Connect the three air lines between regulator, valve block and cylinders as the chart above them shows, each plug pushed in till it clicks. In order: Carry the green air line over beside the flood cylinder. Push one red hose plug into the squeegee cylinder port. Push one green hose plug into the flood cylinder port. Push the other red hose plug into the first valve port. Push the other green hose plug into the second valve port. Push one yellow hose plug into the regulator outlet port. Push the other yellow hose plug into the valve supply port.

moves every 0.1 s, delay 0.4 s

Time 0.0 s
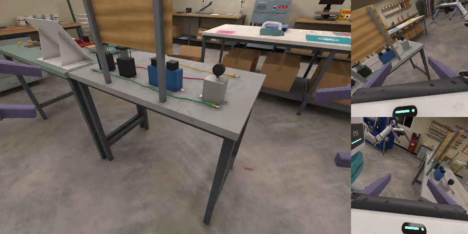C537 R564543303413533537530477592128e623583235 L428540327582533546541521411128e375577250

hold
R500498500 L500498500
R500492500e500493500 L500492500e500493500
R500485500e500485500 L500485500e500485500
R500480500e500480500 L500480500e500480500
R500475500e502476501 L500475500e498476501
R500475500e502476501 L500475500e498476501
R500479500e500479500 L500479500e500479500
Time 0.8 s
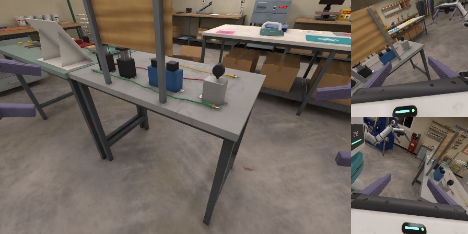C537 R564543303413533537530477592128e624584235 L428539327582533546541521411128e375578250

R500479500e499480500 L500479500e500479500
R500479500e499480500 L500480500e500480500
R500481500e499481500 L500481500e501481500
R500480500e500480500 L500480500e500480500
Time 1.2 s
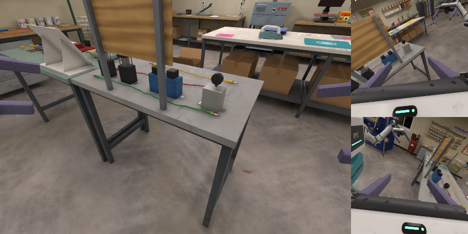C537 R564542303413533537531477592128e624582236 L428538327582533546541521411128e374576250

R500480500e500480500 L500480500e500480500
R500480500e500480500 L500480500e500480500
R500482500e499482499 L500482500e501482499
R500487500e497485497 L500487500e502485498
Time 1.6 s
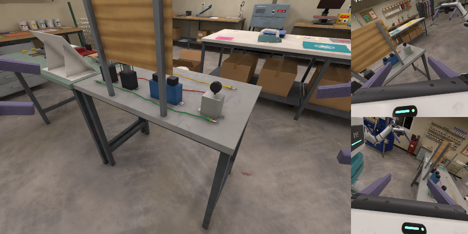C537 R564542303413533537530477592128e624582236 L428538327582533546541521411128e374576250

R500494500 L500494500
hold
hold
hold
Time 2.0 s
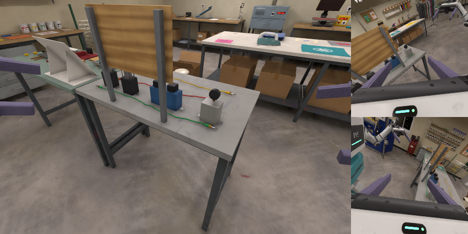C537 R564543303413533537530477592128e624583235 L428540327582533546541521411128e375577250

hold
hold
B500500497
B500500490
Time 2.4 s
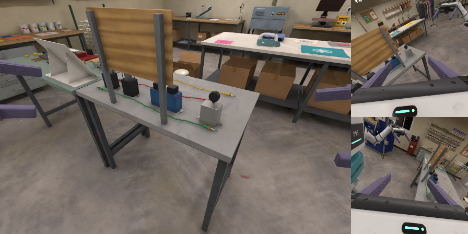C537 R564543303413533537530477592128e623583235 L428540327582533546541521411128e375577250

B500500481
B500500473
L501500501 B501500465
B501500457
R501500500 B501500450
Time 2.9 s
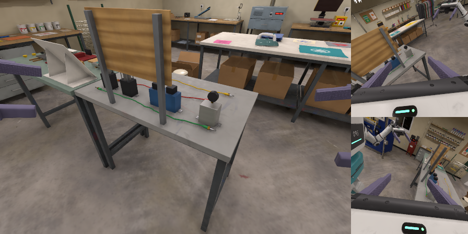C537 R564543303413533537530477592128e624583234 L428540327582533546541521411128e375577251

B501500444
L501499500 B501500438
B501500433
B501500429
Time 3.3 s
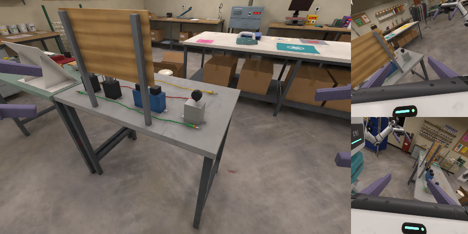C537 R564543303413533537531477592128e624583232 L428540327582533546541521411128e376577253

R500500499 B501500425
B501500422
B501500420
B501500419
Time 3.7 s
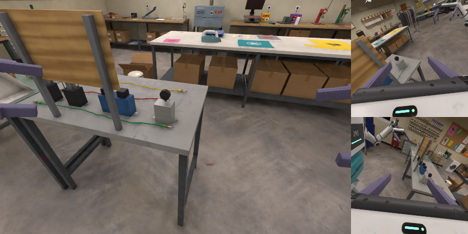C537 R564543303413533537531477592128e624583231 L428540327582533546541521411128e376577254

R500500500 B501500418
B501500419
B501499421
B501499424
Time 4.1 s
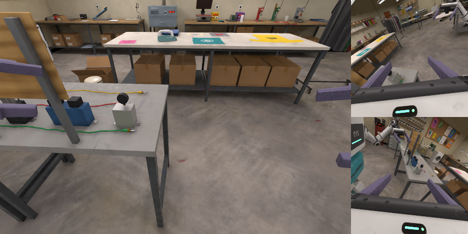C537 R564543303413533537531477592128e624583231 L428540327582533546541521411128e376577254

B501500427
B501501431
B501500436
B501500442
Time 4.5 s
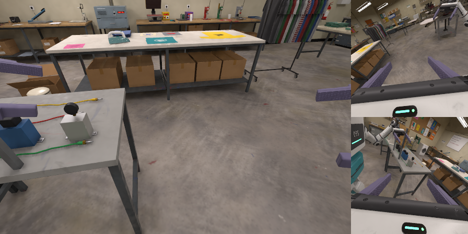C537 R564543303413533537531477592128e624583231 L428540327582533546541521411128e376577254

B501500448
B501500455
L499500499 B500500462
R499500501 B500500470
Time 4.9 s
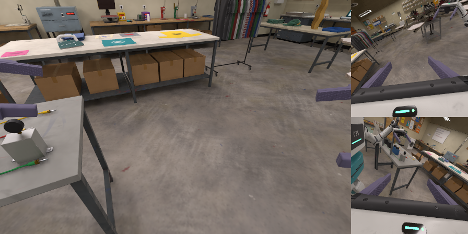C537 R564543303413533537531477592128e624583232 L428540327582533546541521411128e376577253

B500500478
L499500500 B500500487
L498500500 B501500495
B504500499
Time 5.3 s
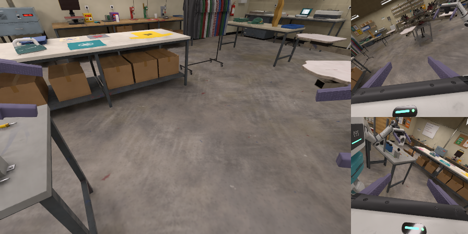C537 R564543303413533537531477592128e624583234 L428540327582533546541521411128e375577251

B510500499
B517500498
B524500498
B530500497
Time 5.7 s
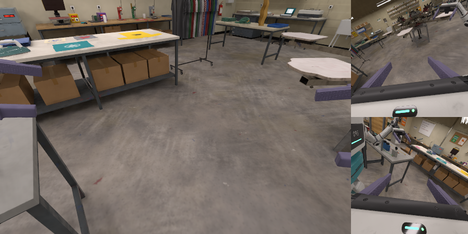C537 R564543303413533537531477592128e623583235 L428540327582533546541521411128e375577250

B536500496
B542500496
B548500496
B553499495
